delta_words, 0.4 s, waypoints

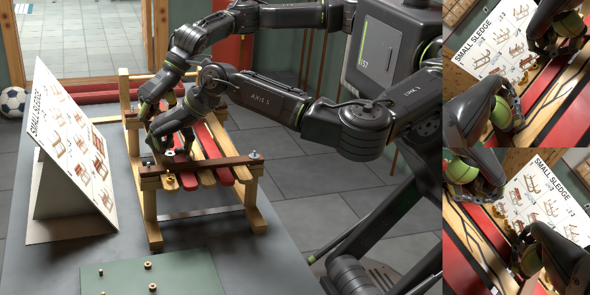R -135 563 1092, 0 100 1, -81 1 -59, 9, tips 18 30 106, 18 63 107, 6 45 63, -10 42 56, -22 42 51. L -93 563 948, 0 100 1, 100 0 -8, 9, tips 18 -30 107, 18 -63 108, 7 -45 62, -10 -42 56, -22 -42 51. Base. Camera 703, 2 49 87, 100 -4 0

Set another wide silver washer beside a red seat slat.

R down 1 tipaway 0 open 5t500496500i500503500m500500500r500499500l500500500 L down 1 tipaway 0 open 6t500504500i500496500m500500500r500501500l501501501 B500500500
